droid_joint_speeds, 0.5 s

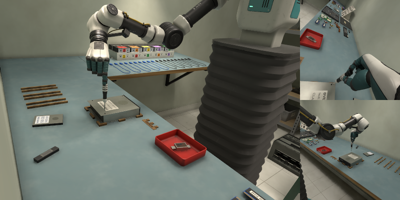R joints 38 20 70 57 -87 -59, 578 -270 970, 6 13 -99, 52 84 14, 2, tips 21 37 124, 18 63 126, 6 45 63, -10 43 56, -21 38 54. Torso joints 456. Base. Camera 968 363 1226, -65 -65 -40, -73 67 9

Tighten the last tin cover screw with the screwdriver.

[0.42, -0.06, -0.72, -0.02, -0.28, -0.71, 1.00, 0.000, 0.000, 0.000, 0.000, 0.000, 0.000, 0.000, 0.000, 0.000, 0.000, 0.000, 0.000, 0.000, 0.000, 0.000, 0.000, 0.000, 0.000, 0.000]
